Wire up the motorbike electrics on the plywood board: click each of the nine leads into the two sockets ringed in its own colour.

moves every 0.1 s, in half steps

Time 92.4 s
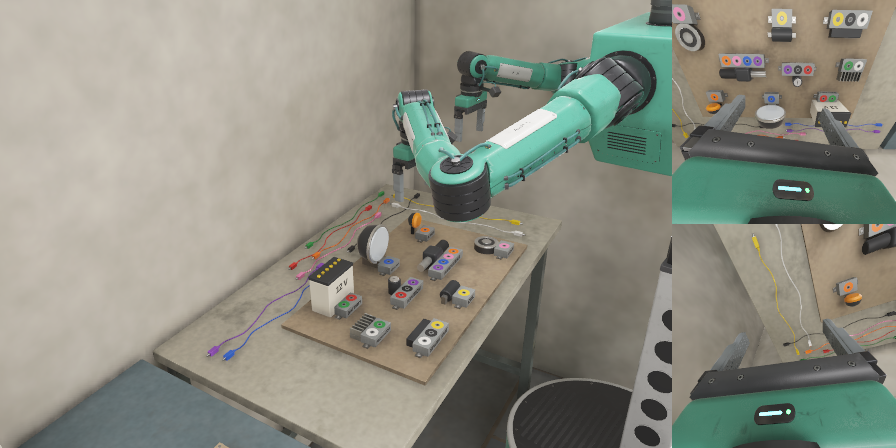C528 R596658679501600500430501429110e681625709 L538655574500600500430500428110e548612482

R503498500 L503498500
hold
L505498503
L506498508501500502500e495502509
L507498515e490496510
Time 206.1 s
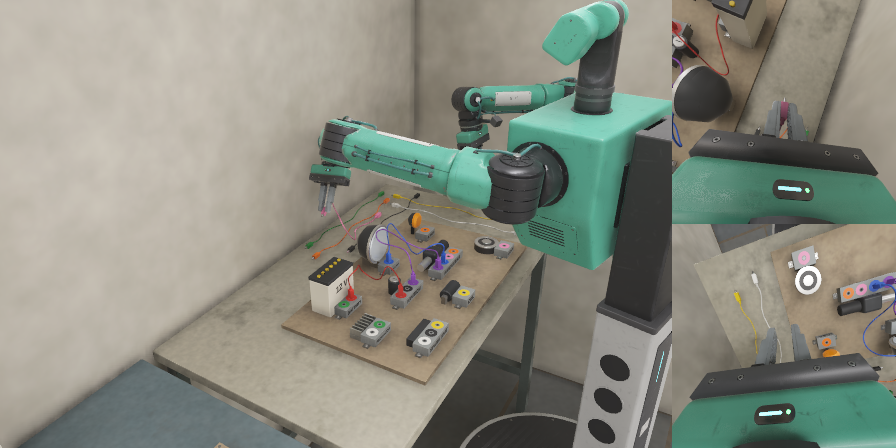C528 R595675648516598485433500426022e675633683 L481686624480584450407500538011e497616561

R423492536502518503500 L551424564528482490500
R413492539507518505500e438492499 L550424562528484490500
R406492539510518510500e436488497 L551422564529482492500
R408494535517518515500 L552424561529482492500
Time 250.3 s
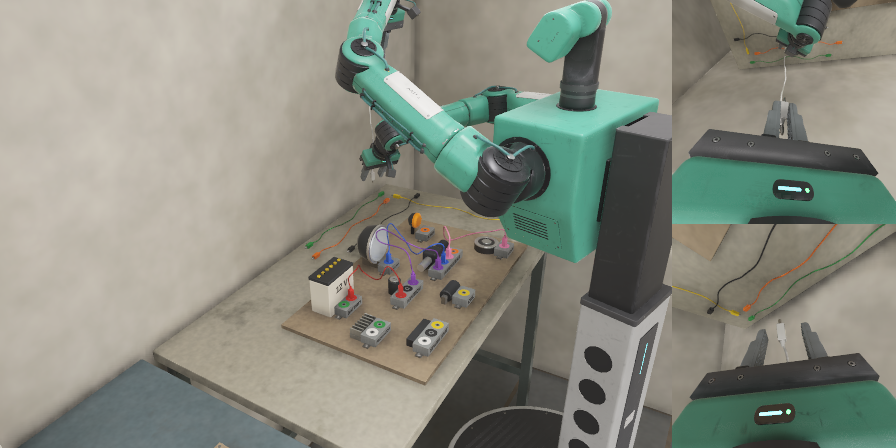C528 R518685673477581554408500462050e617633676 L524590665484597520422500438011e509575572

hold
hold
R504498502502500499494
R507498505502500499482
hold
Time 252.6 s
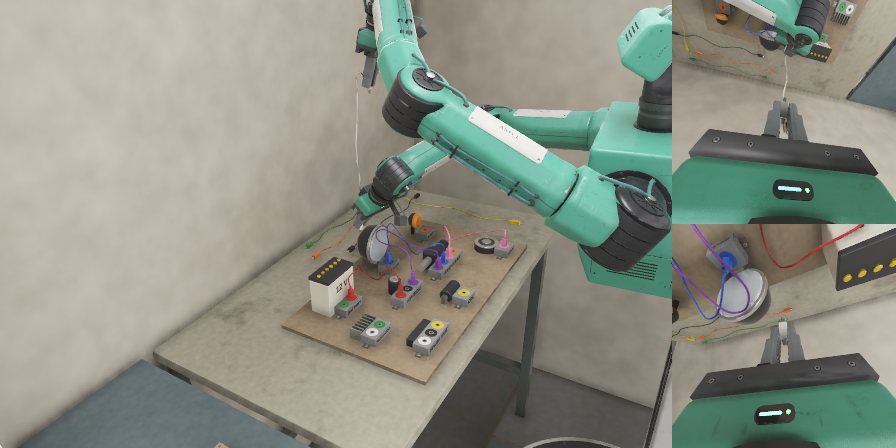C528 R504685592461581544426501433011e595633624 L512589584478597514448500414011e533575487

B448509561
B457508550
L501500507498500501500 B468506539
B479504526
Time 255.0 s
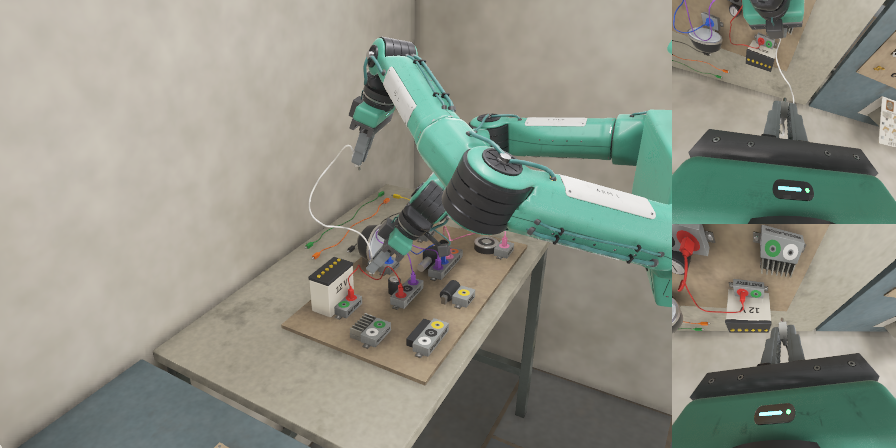C528 R507681528439579512481500402011e591630599 L502614521468594515457500410011e545591428

R499546460500468503500 L454570449503508507500
R500576472500478500500 L454570449503508507500
R502594486500490500500 L457566452502508506500e498544450
R502590496498496501500 L463558458502508506500e500536459
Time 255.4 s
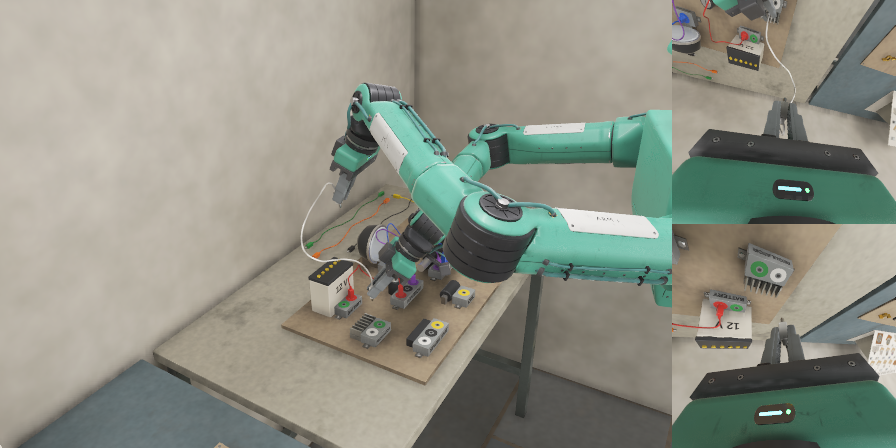C528 R507696522438578502498500400011e591638597 L491630510465591520451500413011e544601416

R504576499 L470546465504508505500e501532466
R504552502 L481534477502506503500
R503534500 L488520484
R502516503 L497510493500500503500
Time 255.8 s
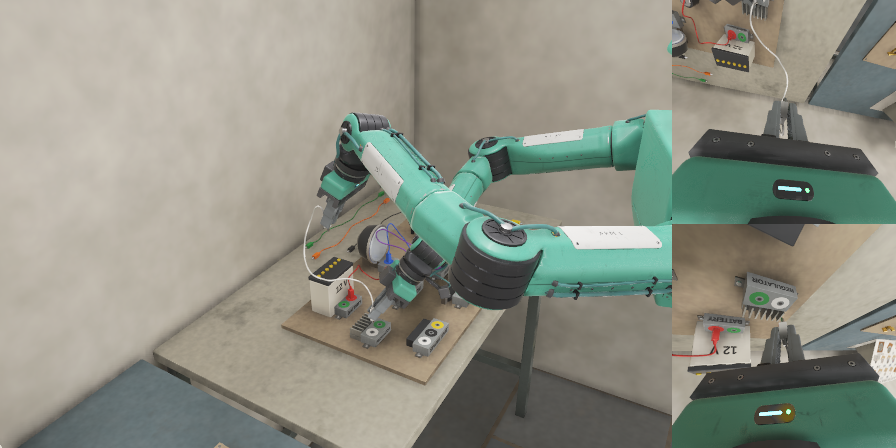C528 R507709521438578501499500400011e592645596 L485638504463590523448500415011e544606409

hold
hold
hold
R503498500
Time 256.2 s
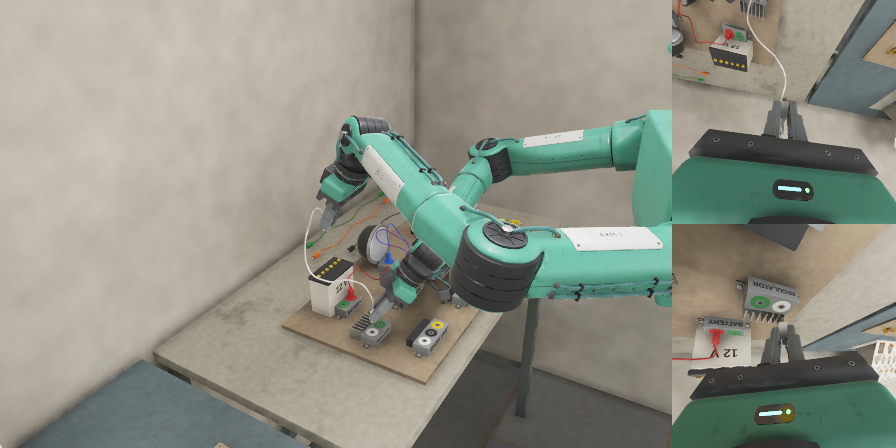C528 R507710521438578501499500400011e592645596 L485638504462590523448500415011e544607409

hold
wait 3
L504496505
hold
hold
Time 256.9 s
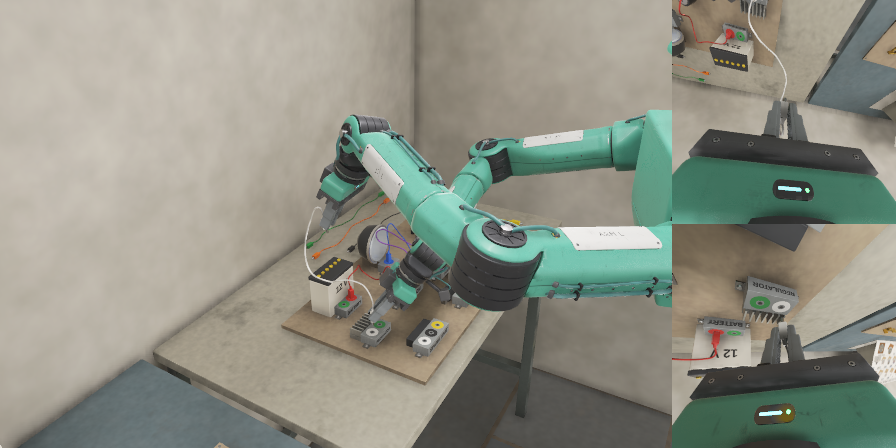C528 R507710521438578501499500400011e592645596 L485638505462590523448500415011e544607409

hold
hold
R506512501
R506526501
R496528501
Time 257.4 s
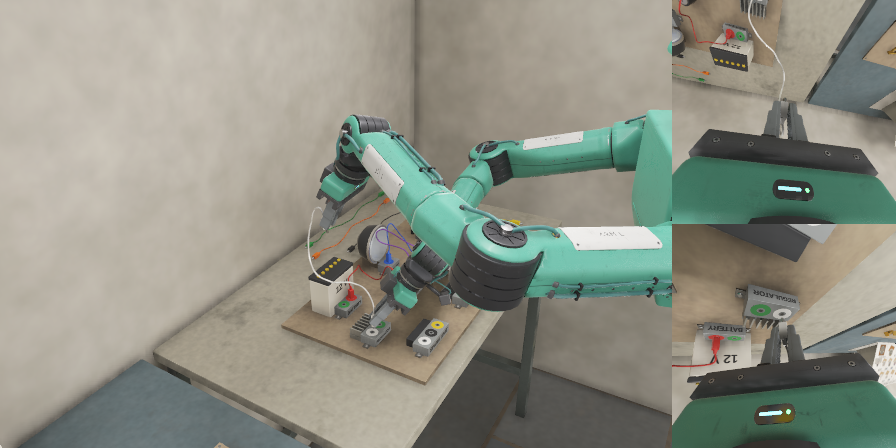C528 R507713521438578501498500400011e592647595 L485638504462590523448500415011e544607409

R487522500
R493518501
R503516500
hold
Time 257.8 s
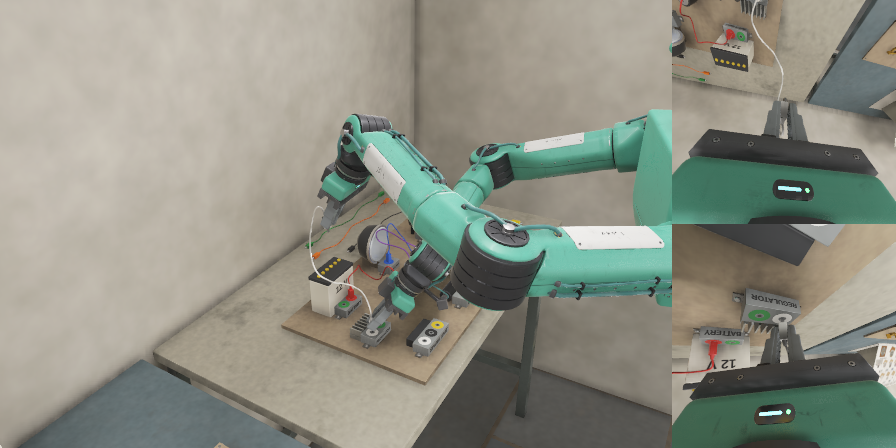C528 R506716521437578501499500400011e592649594 L486638504462590523448500415011e544607409

hold
R501508502502500499500
hold
R501510502
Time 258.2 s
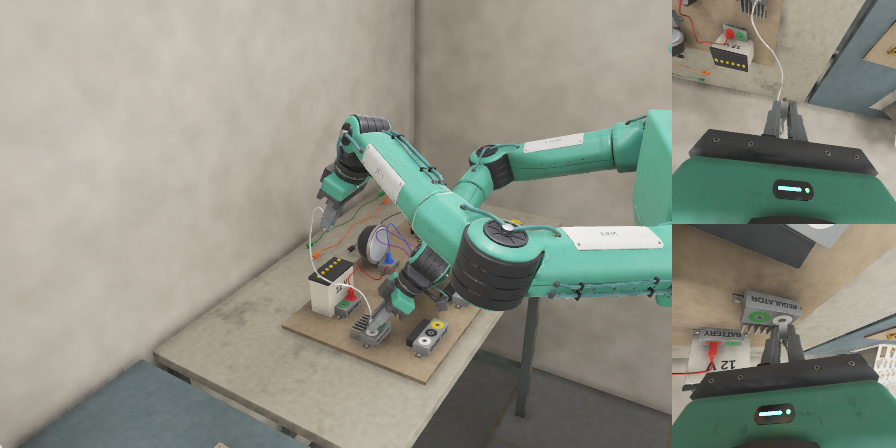C528 R506716521437578501499500400011e592649594 L485638504462590523448500415011e544607409

R501518502
R501528502
R501526502
hold
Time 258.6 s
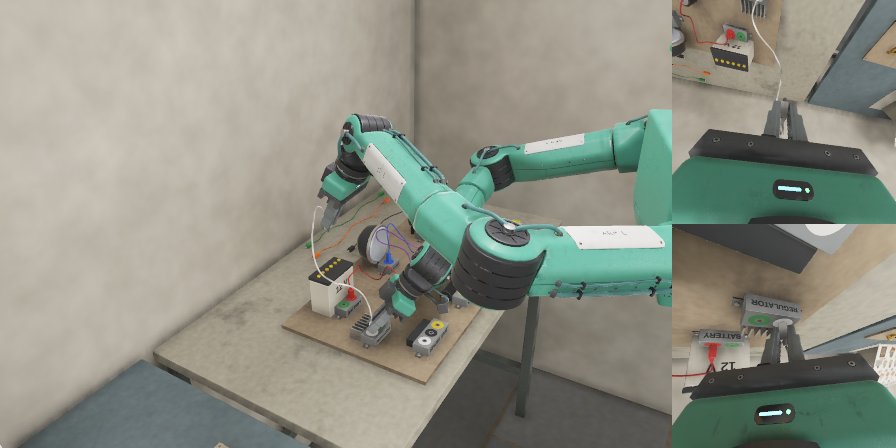C528 R506717521436577501499501400011e592650593 L486638505462590523448499415011e544607409

hold
R501508502
R501498502
R501494502
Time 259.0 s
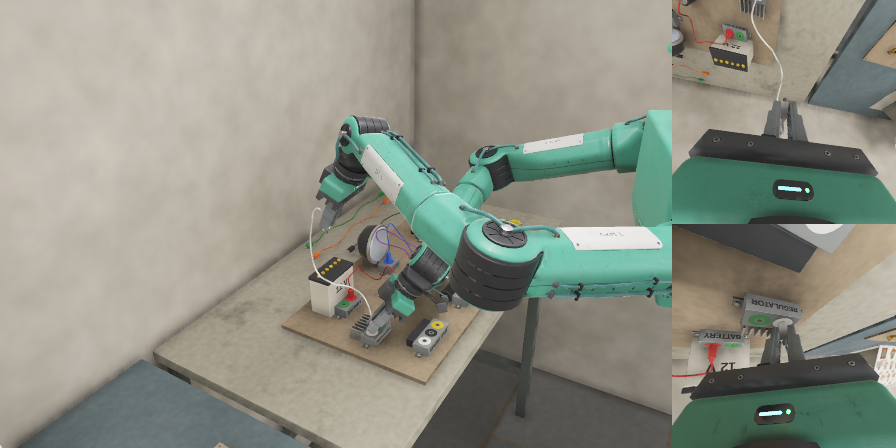C528 R506717521438578501499501400011e592650594 L485639505463590523448500415011e544607409

hold
hold
hold
hold
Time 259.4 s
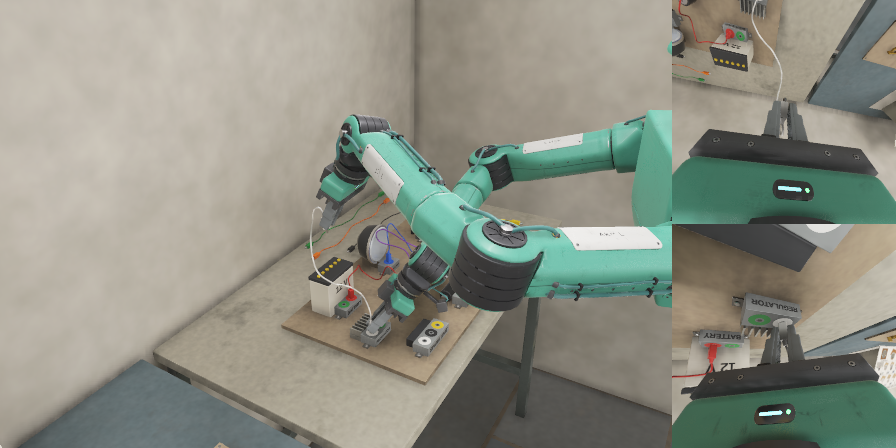C528 R506717521438578501499500400011e592649594 L485638504462590523448500415011e544607409

R501494502498500501511
hold
hold
hold
R506496501 L503502500
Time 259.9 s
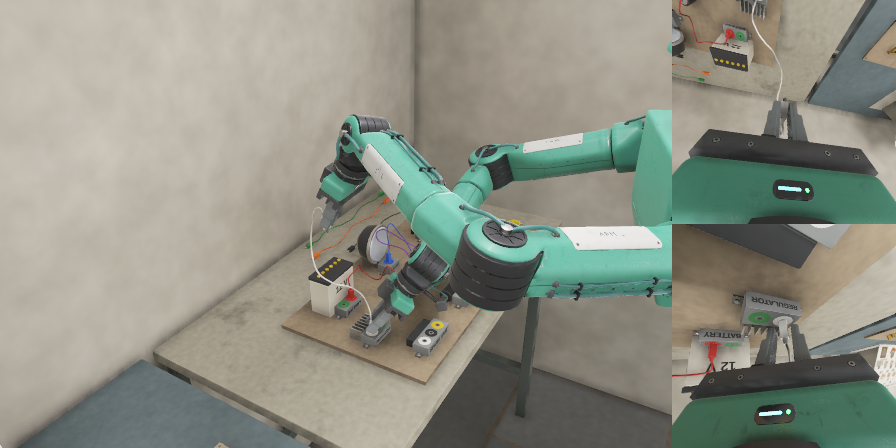C528 R506717521438578501499500400022e592649594 L485638505462590523448500415011e544607409

R517480502 L496518495501500502500
R529458505502502499500e505486519 L491540489504500502500
R542438518501508494500 L483560482504500505500
R553428534500514487500 L480578478503500507500
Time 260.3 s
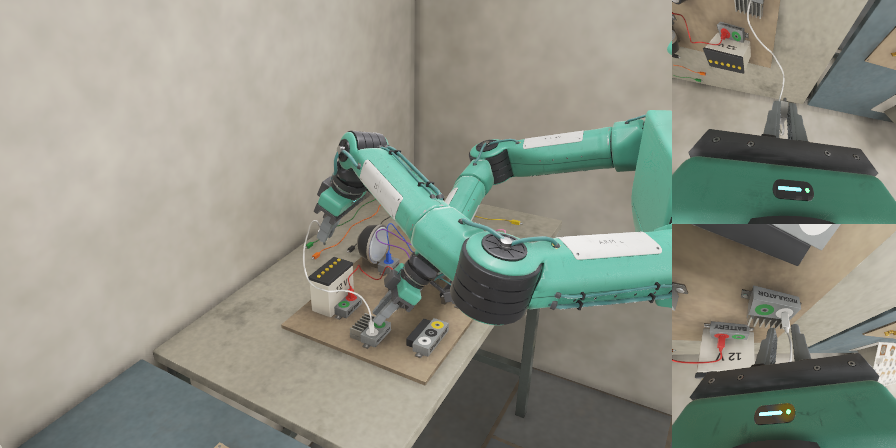C528 R511709523439579502496500400022e593646598 L483646502461589524448500415011e544611406

R554426552499522483500 L485592478503502507500e504546473
R551434564498526478500 L495600481505502506500
R549438571496530475500 L517598486505500506500
R549442574496532475500 L542594495503500507500
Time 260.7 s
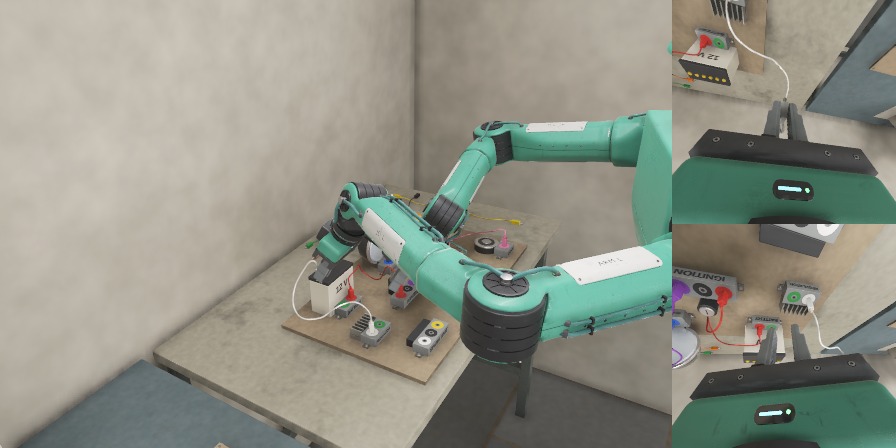C528 R522695535452587510478500402022e597636607 L481667498457586527447500415011e546622399

R550450575495532478500 L570574508503500507500
R551454577495532481500 L589558516e508528484
R552458581493534482500 L598544524501500502500e504518492
R553462583493536485500 L604538527501500502500e500516503
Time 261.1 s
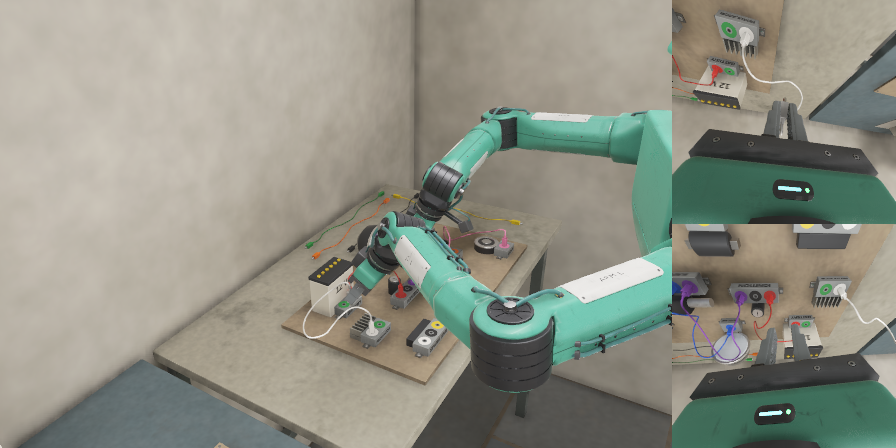C528 R533685551468594516456500410022e604631617 L498681500453584529447500415011e548628395

R548470577493532488500 L604534527501500502500
R542476566494528489500 L604534527501500502500
R532482549497522493500 L602538526
R521488532499514496500 L598542524501500502500
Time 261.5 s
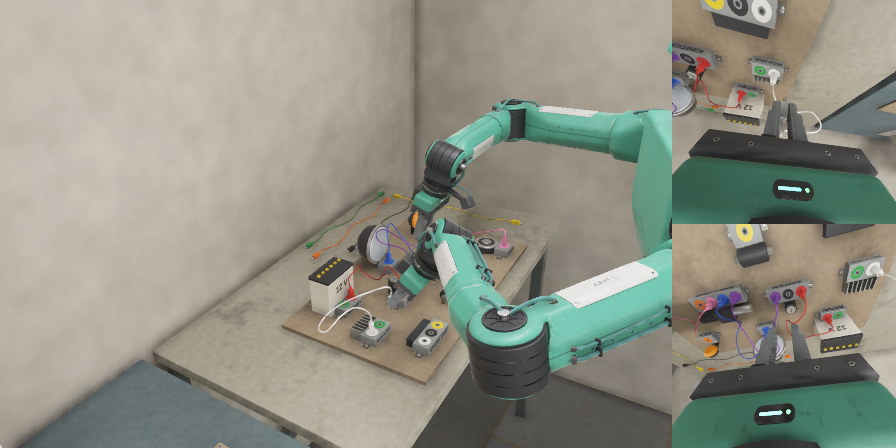C528 R542679564478596517438500421022e613629626 L520689506452583530448500415011e547634397

R511494514499506498500 L589552521e494536528
L578562517
L554564513
L532560508501500502500
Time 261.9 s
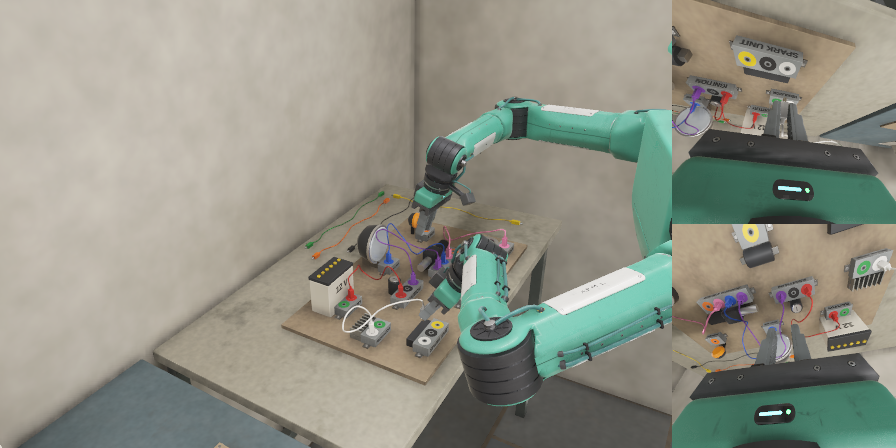C528 R543679566480596517436500423022e614628627 L536702509452582530448500415011e547643403

L514546502
R502498499 L507530499
L502514499
L500504500
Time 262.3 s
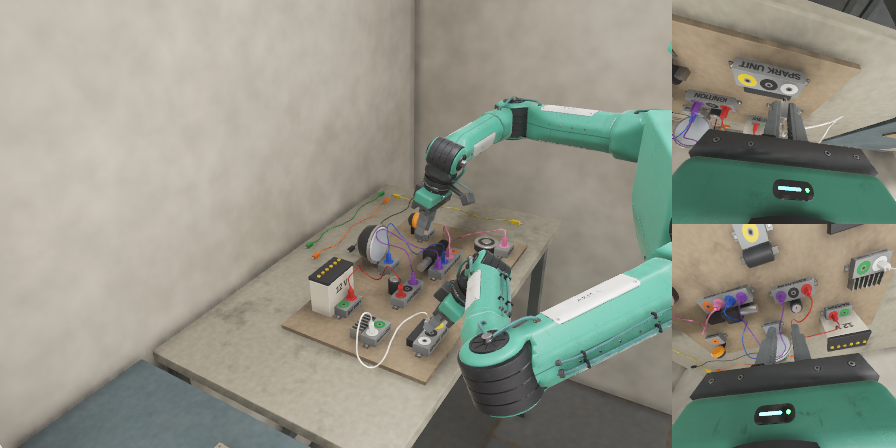C528 R543679566480596517436500423022e614628627 L538710510451582531448501415011e548648404

hold
hold
hold
hold
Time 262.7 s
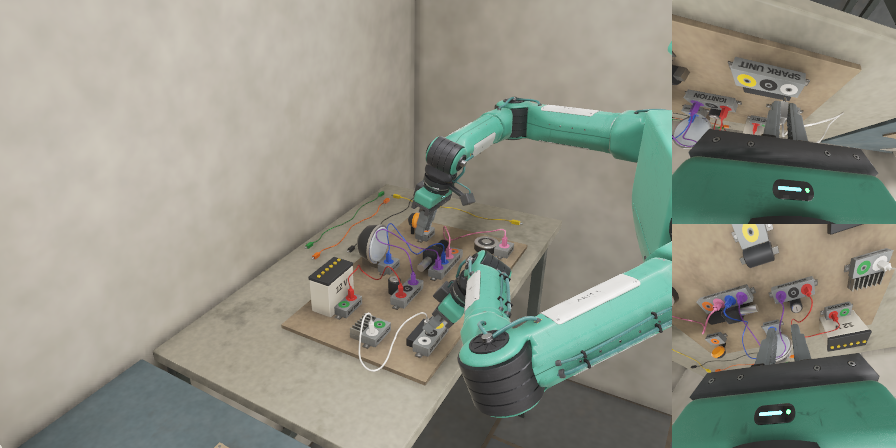C528 R543679566480596517436500423022e614628627 L538710510451582531448501415011e548648404

hold
L500498497
hold
hold
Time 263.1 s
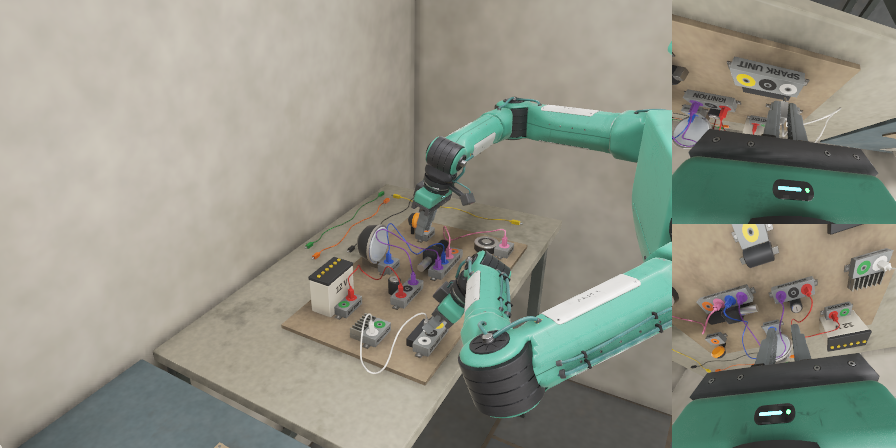C528 R543679566480596517436500423022e614628627 L538710510451582531448501415011e548648403

hold
hold
hold
hold
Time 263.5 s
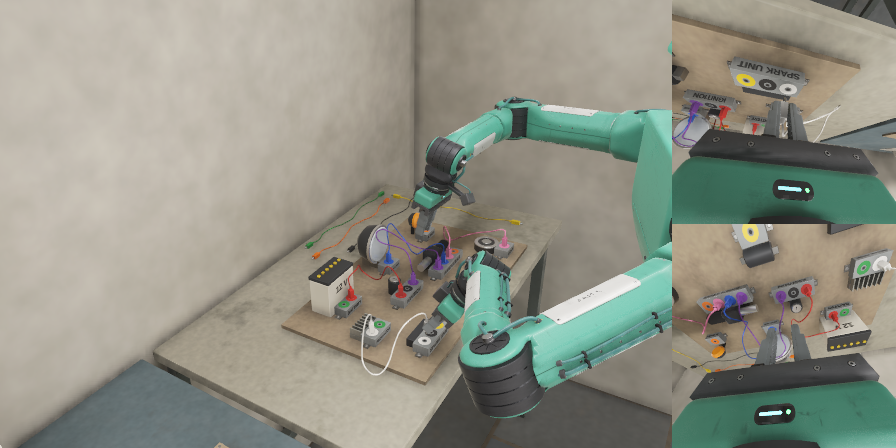C528 R543679566480596517436500423022e614628627 L538710510451582531448501415011e548648403

hold
hold
hold
hold
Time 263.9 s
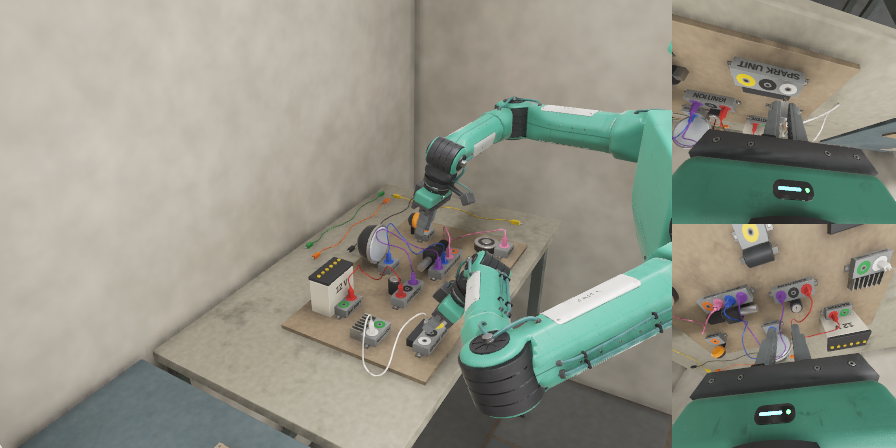C528 R543679566480596517436500423022e614628627 L538710510451582531448501415011e548648403

hold
hold
hold
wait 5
L503510495e500498500
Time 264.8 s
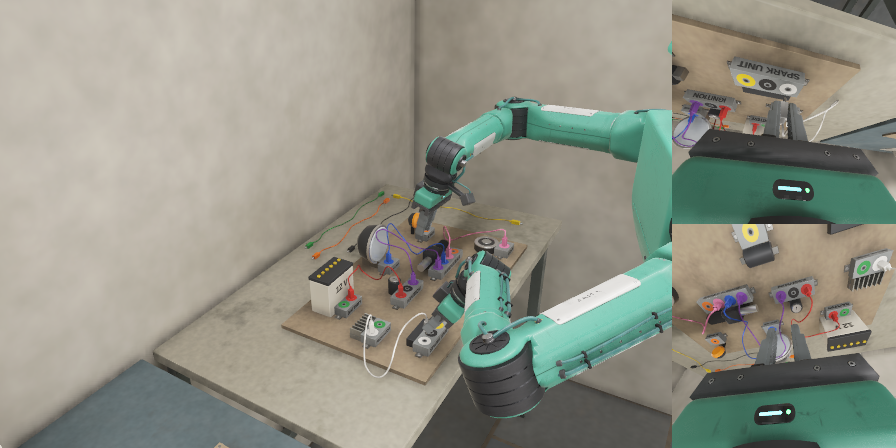C528 R543679566480596517436500423022e614628627 L538710510451582531448501415011e548648403

L504522492498500501500
L496526495
L488522504
L493518503
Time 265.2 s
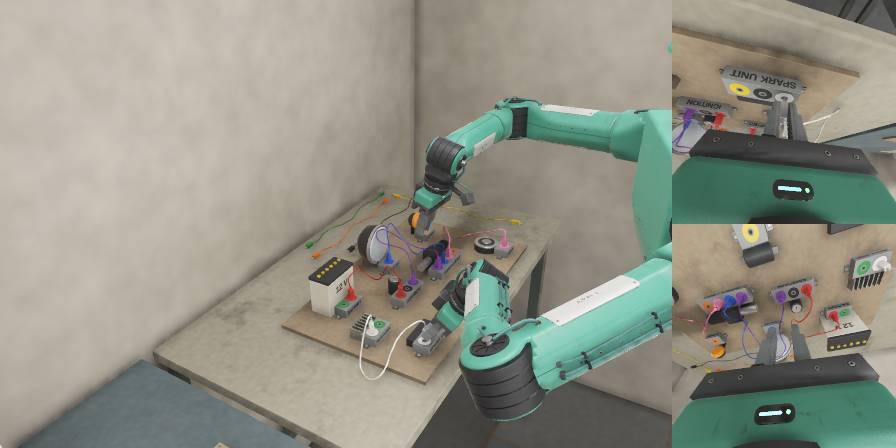C528 R543679566480596517436500423022e614628627 L537714509451582530448500415011e548650404

L502514499
L502514499
hold
hold
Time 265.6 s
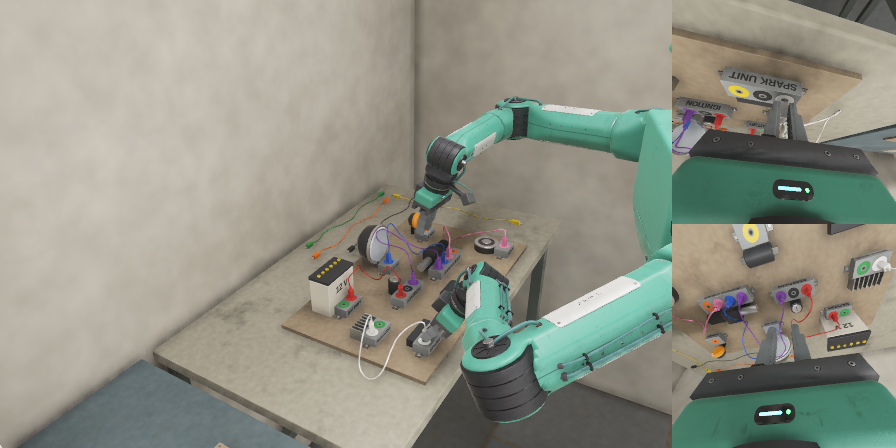C528 R543679566480596517436500423022e614628627 L536716509450581530448500415011e549651403

L502522499
L502530499
L502530499
hold
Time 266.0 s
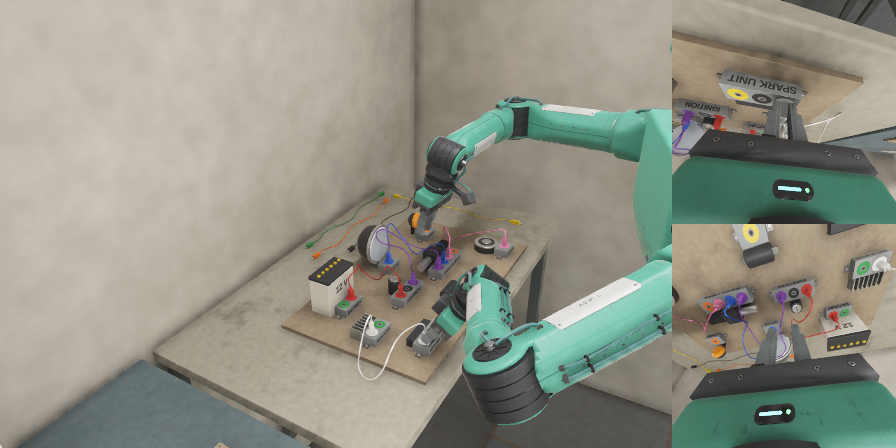C528 R543679566480596517436500423022e614628627 L536717509449581531448500415011e549652403

hold
L502510499
L502500499
L502498499
hold
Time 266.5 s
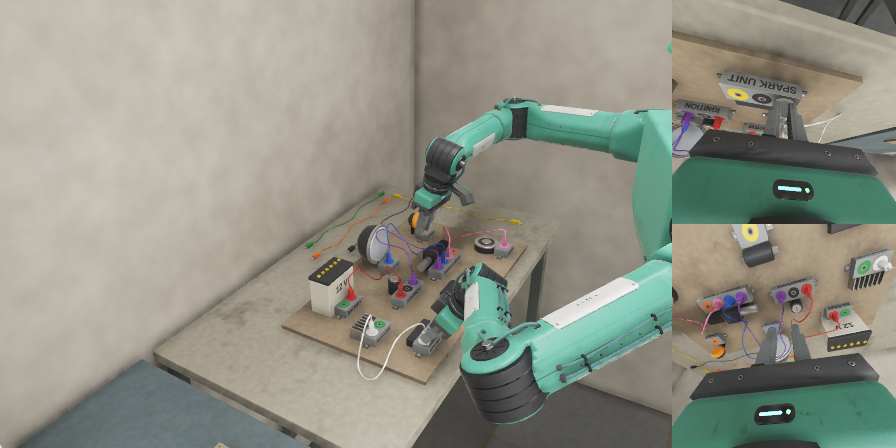C528 R543679566480596517436500423022e614629627 L536717509451582530447500415011e549651403

hold
hold
L502498499500500500511
hold
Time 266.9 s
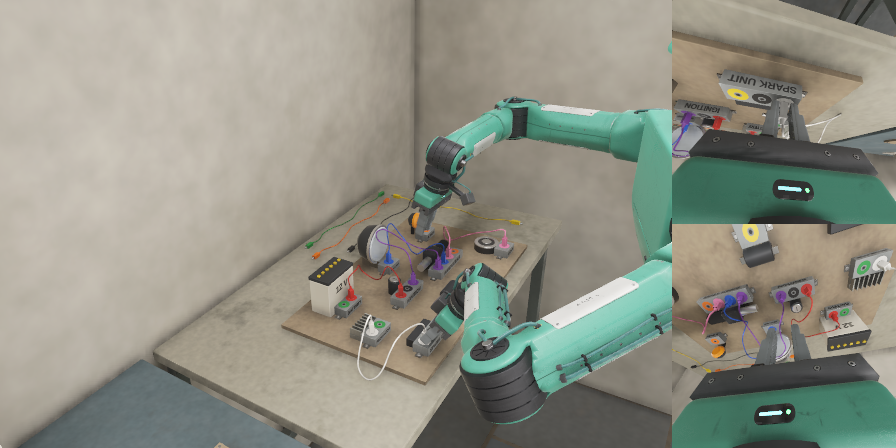C528 R543679566480596517436500423022e614628627 L536717509451582530447500415022e549651403

hold
hold
L504494499
L513478494e496484498
L520456489499500498500
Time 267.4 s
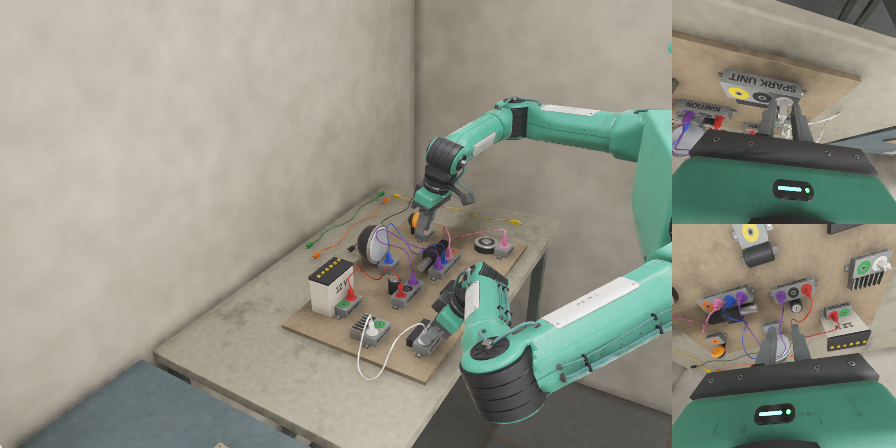C528 R543679566480596517436500423022e614628627 L537716509451582530447500415022e549650403

L524430486496500495500
L524414486494500492500
L518414491493500488500e488446502
L511422494492500486500e488444507
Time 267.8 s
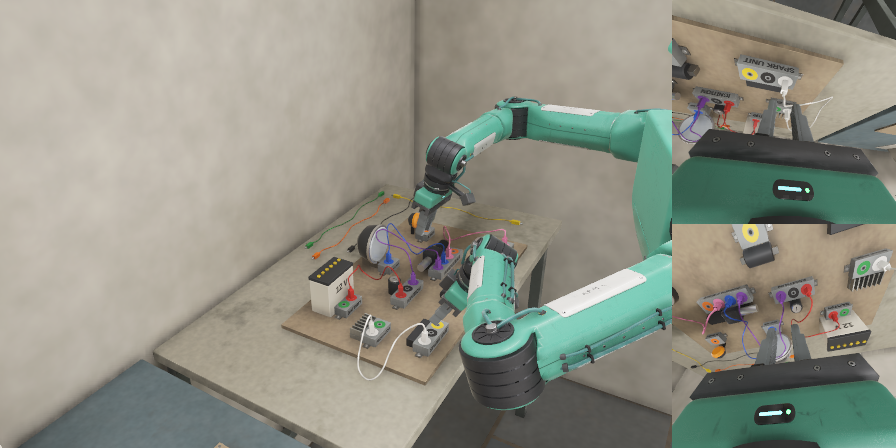C528 R543679566480596517436500423022e614628627 L542699506456586527447500415022e547641401

L504440499493500488500e491458507
L503460500495500491500e495474509
L502480499496500495500
hold
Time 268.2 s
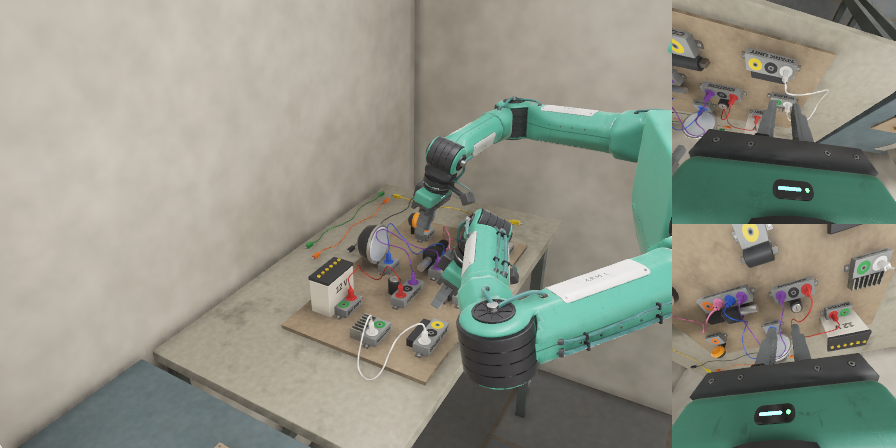C528 R543679566480596517436500423022e614628627 L542690506462589523447500415022e545634402

hold
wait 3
L503498500
B504497493
B512492481
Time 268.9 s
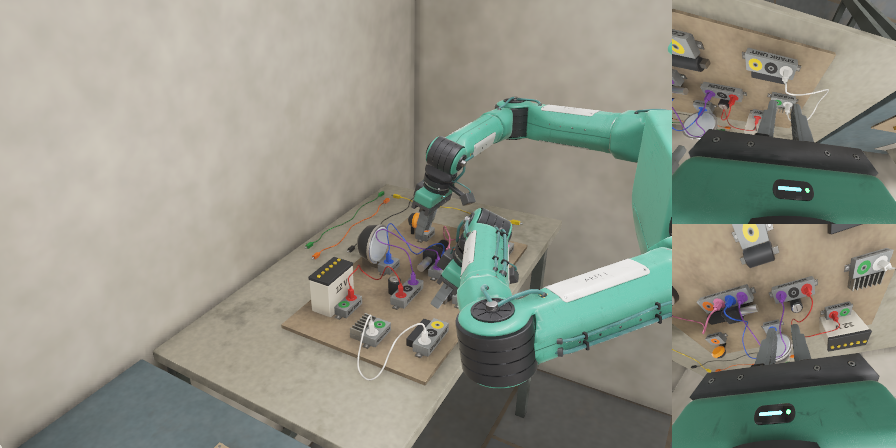C528 R543679566480596517436500423022e615628628 L542690506462589523447499415022e544634404

B521487468
L497502510499500498500 B529481456
B536476445
R502500506 B541472437
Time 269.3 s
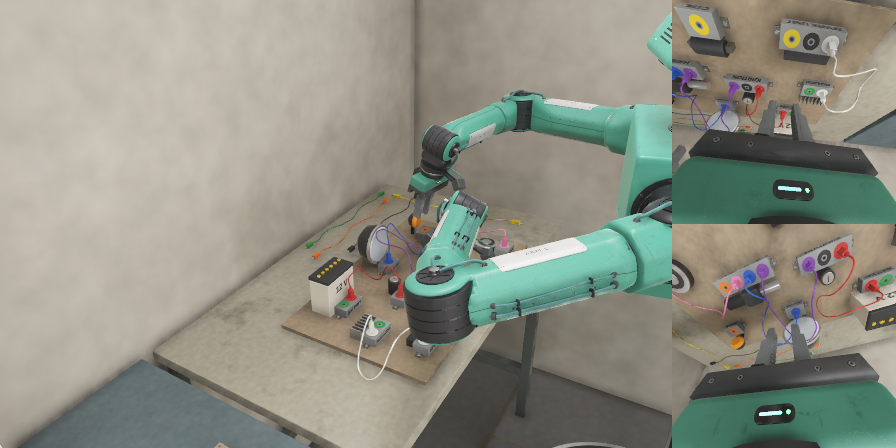C528 R545679594482596520427500432022e624629646 L537690535466590528436500423022e527634432

B544468430
B547466426
B548466424
B547466424
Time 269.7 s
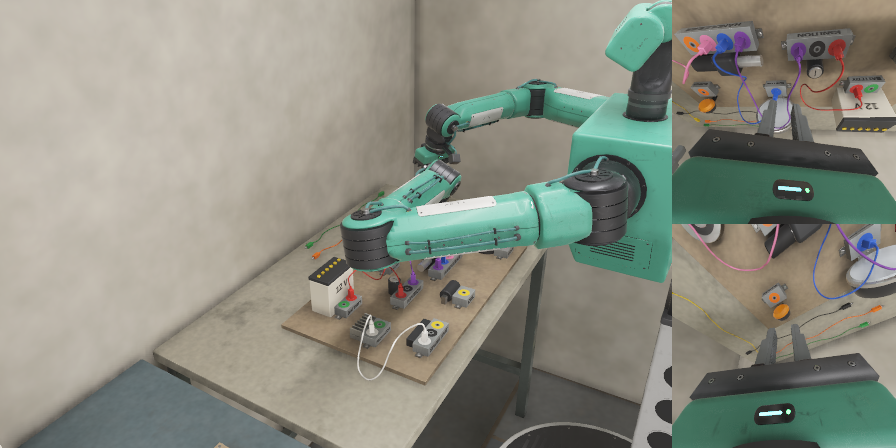C528 R558679641487596523414500450022e647628674 L537690584473590535421500438022e505634486

L503498498 B545467428
B542470434
B537475442
B531479451
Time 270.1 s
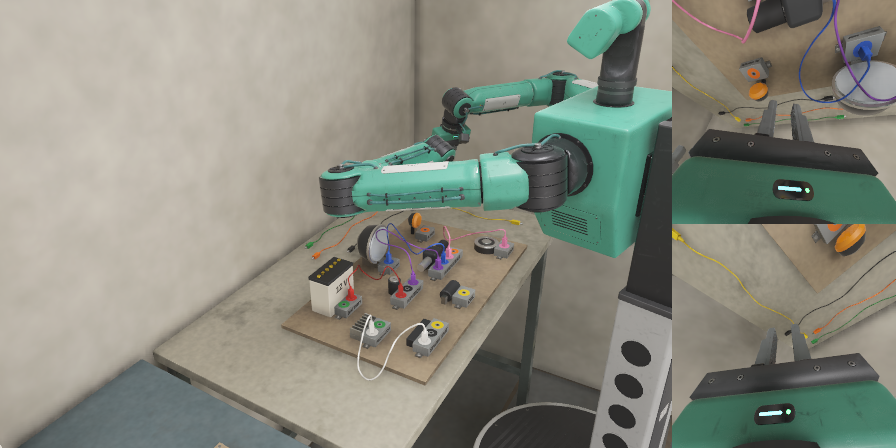C528 R577679676491597525406500466022e672628694 L546690624479590539412500453022e496634538

B523484463
B515490476
B507496489
hold
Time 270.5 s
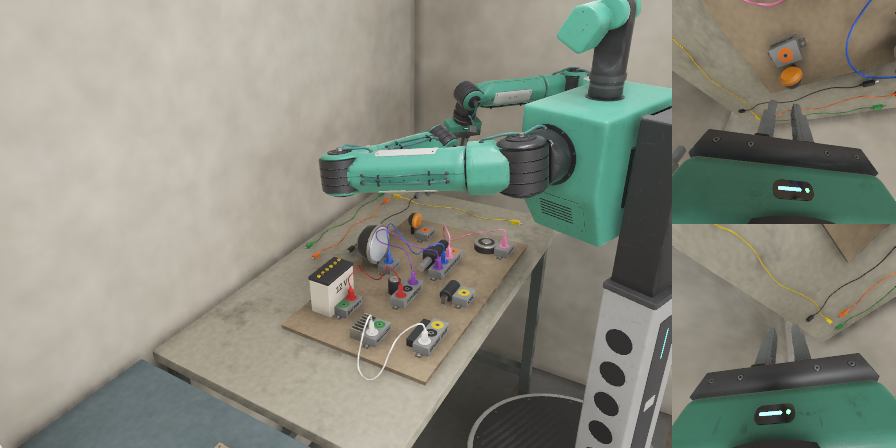C528 R590679694493597525403500475022e683628701 L554690645483590541407499462022e495634559

hold
L488498497495506497500
L474500503488512494500
L458498502481518492500
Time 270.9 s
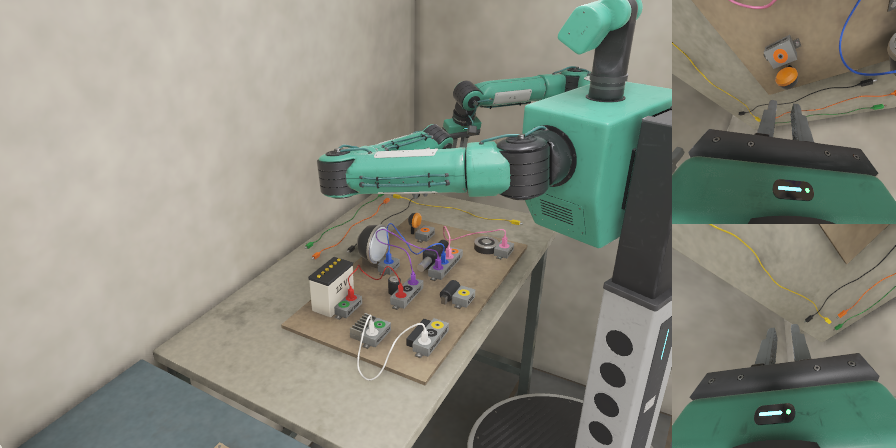C528 R589679693493596526403500475022e683628700 L550690644486592538406500466022e494633557

L450498499478522492500
L445496498477524493500
L442496498472526494500
L442496498471526495500
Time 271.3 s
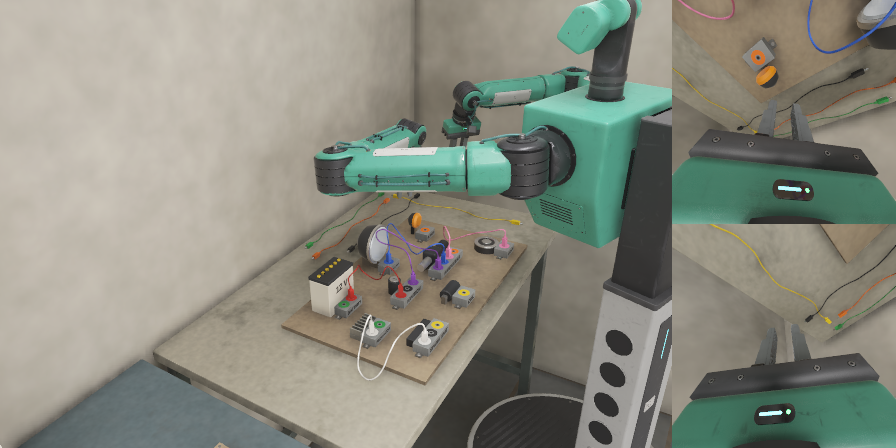C528 R589679693493596526403500475022e683628700 L538689645497598522401500483022e493629553

L443496499472526497500
L442496498473526498500
L441498496472526500500
L442498498473526501500
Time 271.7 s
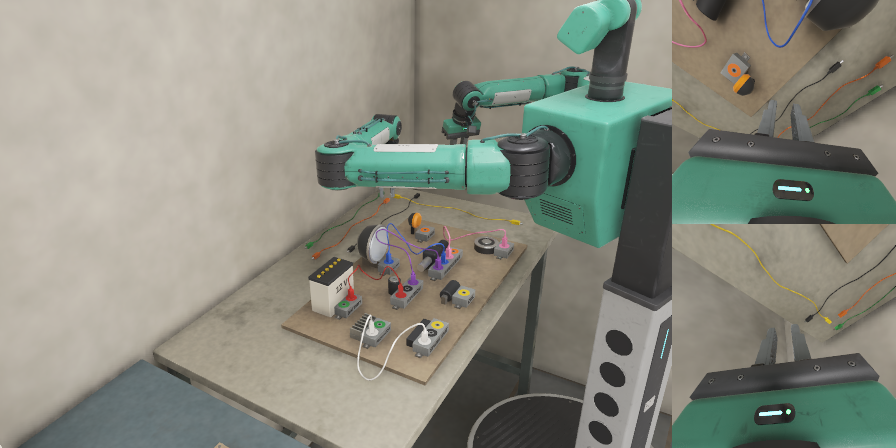C528 R589679693493596526403500475022e683628700 L527689645501600504400501500022e494627557

L443496499473526504500e512484541
L445494498473526504500e514480543
L446494500474526506500
L448496498473528508500
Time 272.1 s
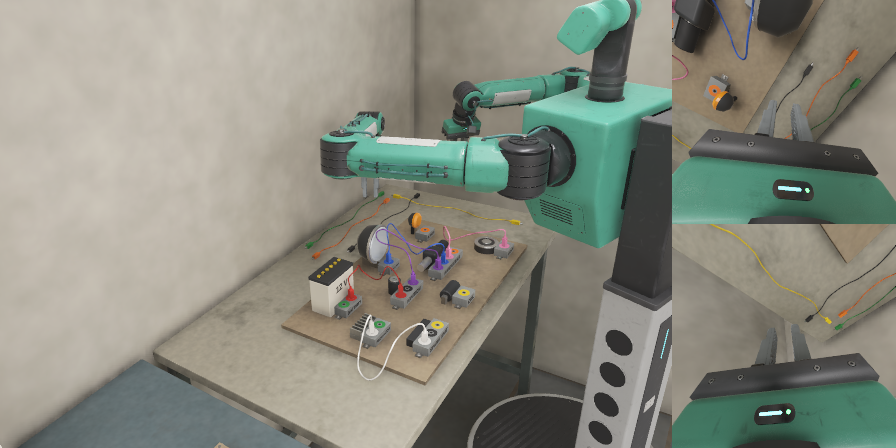C528 R589679693493596526403500475022e683629700 L513689645496598481402501522022e496623565

L449496497473528508528
L450496499475528510500
L452496500476528512500
L453496499477528513500
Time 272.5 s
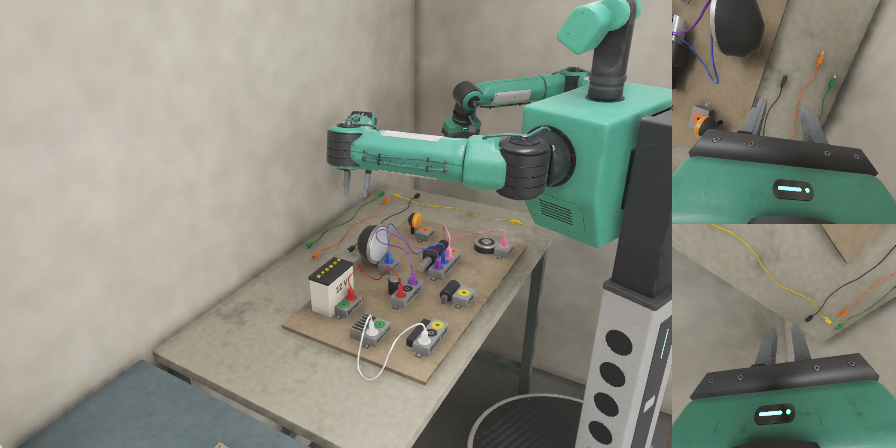C528 R589679693493596526403500475022e683629700 L502688645484592465409500542050e500622573

L456496499477528513500
L459496500478528515500
L459496500478528515500
L460496498480528516500
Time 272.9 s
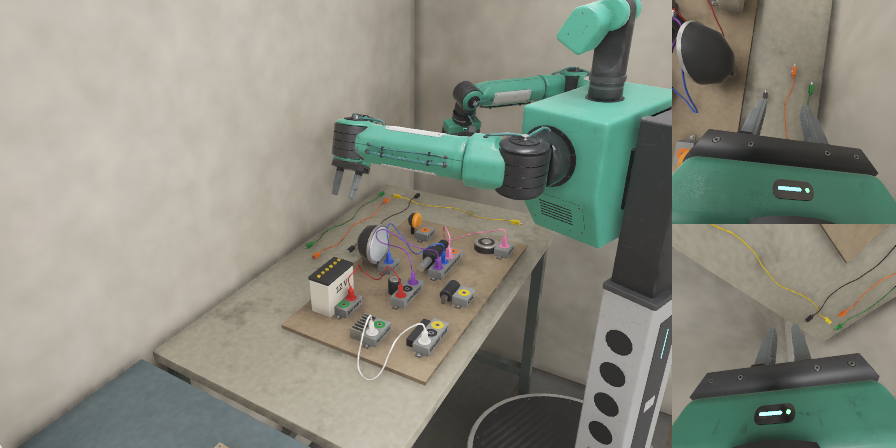C528 R589679693493596526403500475022e683629700 L492688646467583455420500560050e504620580

L463498502481528518500
L462502500482530517500e514496524
L462510500484530518500e513500523
L459526500485530520500e512508518
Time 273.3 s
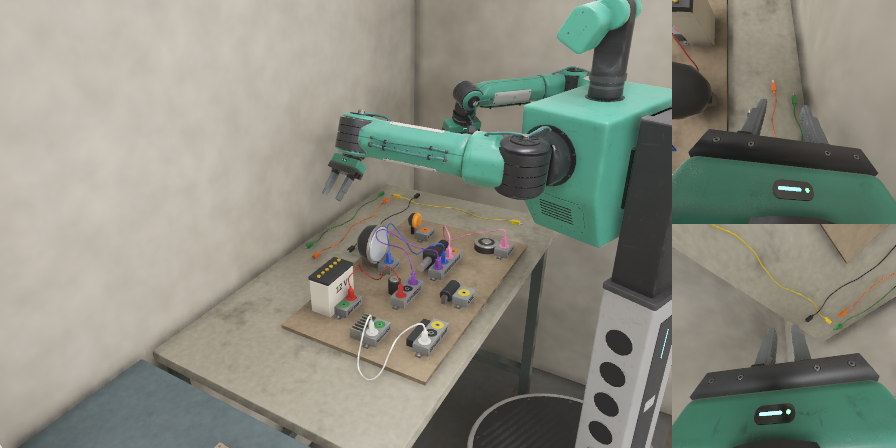C528 R589679693493596526403500475022e683628700 L484689646447571454435500576050e506619583

L459544497485528520500
L459566494488524517500
L464586493493518513500
L473592491496512508500
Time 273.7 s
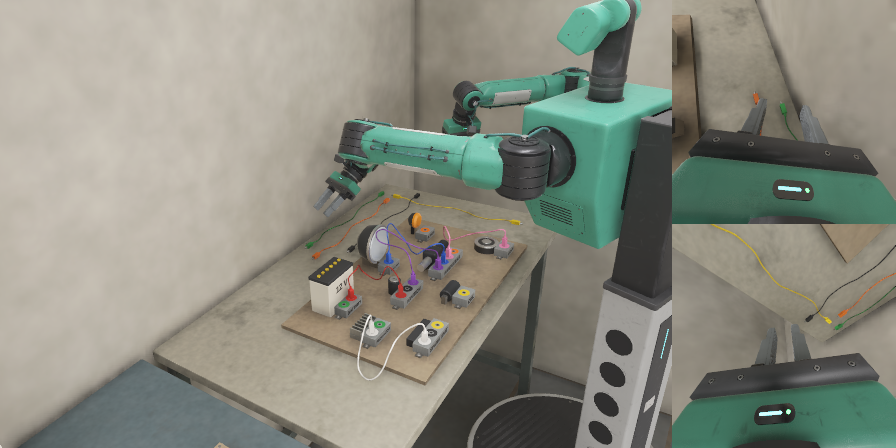C528 R589679693493596526403500475022e683629700 L475703646431559459449500586050e508626586

L484582492498506504500
L492560493e517542518
L498538494
L499518496
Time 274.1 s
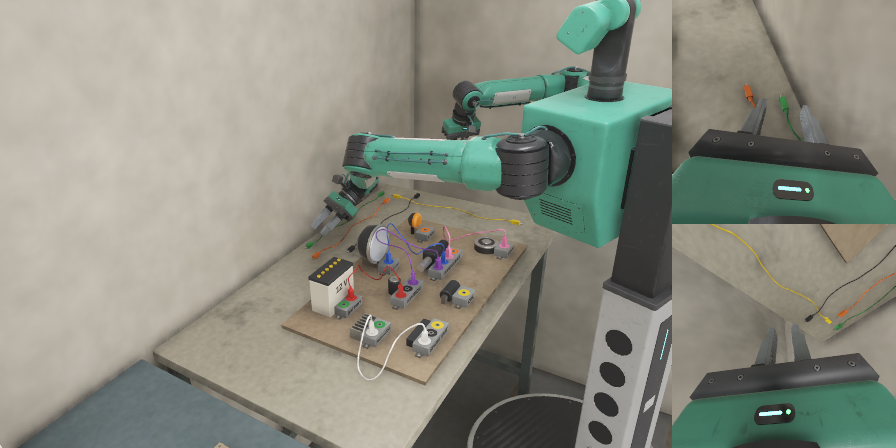C528 R589679693493596526403500475022e683628700 L472717645428557460451500587050e511635588

hold
hold
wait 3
L502498499
L503498500
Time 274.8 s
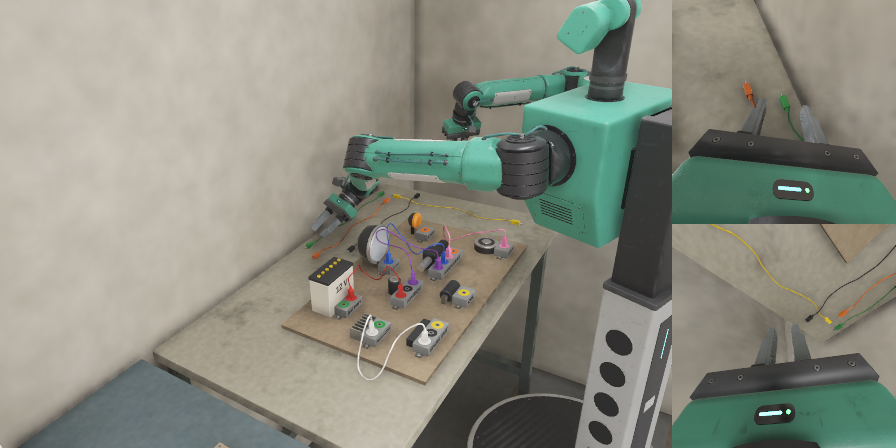C528 R589679693493596526403500475022e683628700 L472718645429558460451500587050e511635588

hold
hold
hold
L493502495500500500480
L484508492
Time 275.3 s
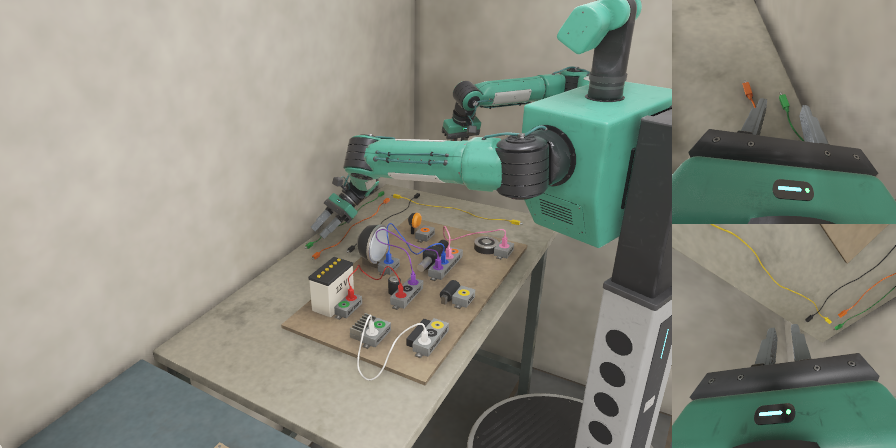C528 R589679693493596526403500475022e683628700 L471718645429558460451500587041e511636588

L474514487500498500500
L470520485500496500500
L477526487
L487526493
